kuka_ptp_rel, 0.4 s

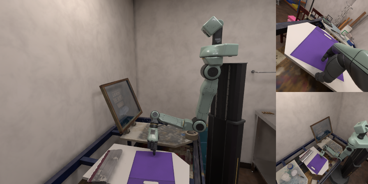R joints 37 4 103 38 -100 -76, 469 -135 19, 0 0 -100, 66 75 0, 33, tips 19 20 149, 19 92 150, 8 52 90, -13 48 80. Torso joints 796. Camera 1008 742 671, -42 -89 -19, -90 44 -4

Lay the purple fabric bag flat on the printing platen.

PTP_REL {A1 3.79, A2 -0.57, A3 -0.09, A4 2.18, A5 -1.33, A6 -3.16}
GRIP(33.4)
